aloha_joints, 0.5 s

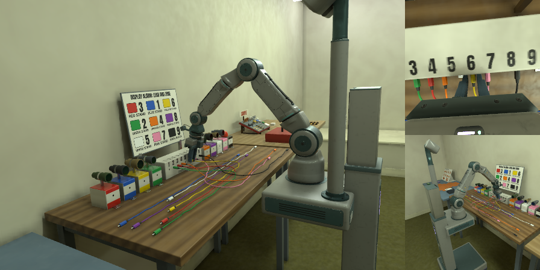R joints -2 33 1 101 -1 32 0, 631 24 53, 25 1 -97, 4 -100 0, 20. Torso joints 485. Base. Camera -227 1177 440, 55 -81 -18, -83 -55 -5
[-0.031, 0.568, 0.013, 1.768, -0.010, 0.550, 0.006, 0.18, 0.485, 0.000, 0.000, 0.000]

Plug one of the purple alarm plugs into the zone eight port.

[-0.053, 0.410, 0.043, 1.840, -0.014, 0.638, -0.018, 0.18, 0.485, 0.000, 0.000, 0.000]
